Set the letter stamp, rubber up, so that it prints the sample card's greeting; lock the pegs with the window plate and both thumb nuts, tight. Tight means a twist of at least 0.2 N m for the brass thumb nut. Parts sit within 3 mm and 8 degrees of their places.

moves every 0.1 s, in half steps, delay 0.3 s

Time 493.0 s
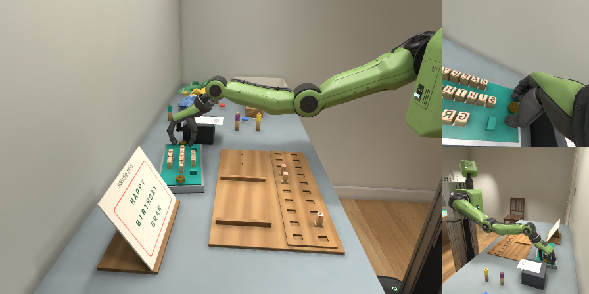C525 R468611494496600495402497522042t517518624i524574625m506574625r490540566e567569484

R500502497520474500500t497500500
R500502497520474500500
R501504498517478501500t497501500
R501504498509488502500
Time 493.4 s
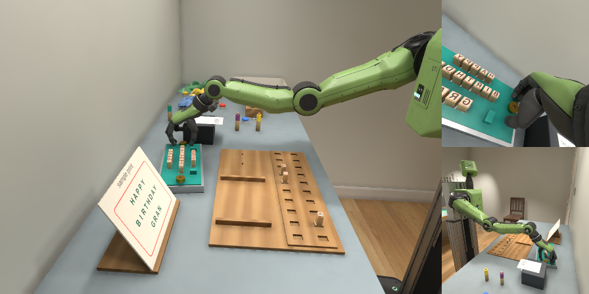C525 R468611494497600508400497503042t517517624i524574625m506574625r490540566e566568483

hold
Rt499501501
hold
hold
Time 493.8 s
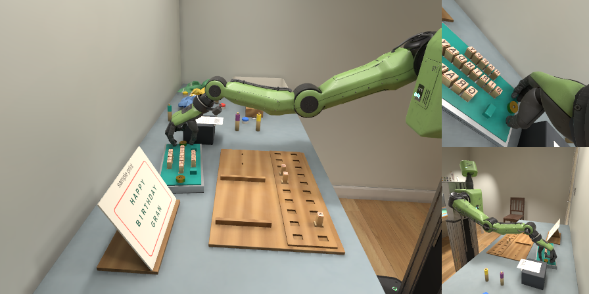C525 R468611494495598517401497490041t514518624i524574625m506574625r490540566e566569482

Rt500501500
Rt501507499i500495500m500495500
Rt501508499
R497504500i500495500m500495500
Rt501501500i500495500m500495500
Ri500495500m500495500
Ri500495500m500495500
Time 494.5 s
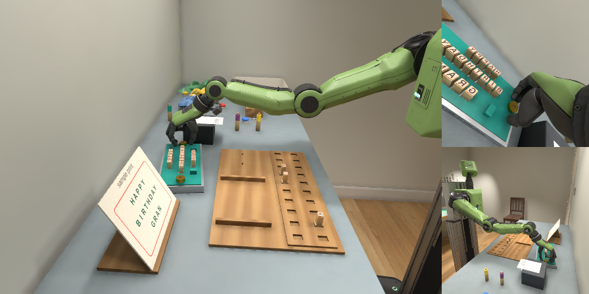C525 R468611494495598517401497490034t514521625i524570625m506571625r490540566e567569482

Ri500495500m500495500
Ri500495500m500495500
Ri500499500m500495500
Rt501507499i499497499m500498499
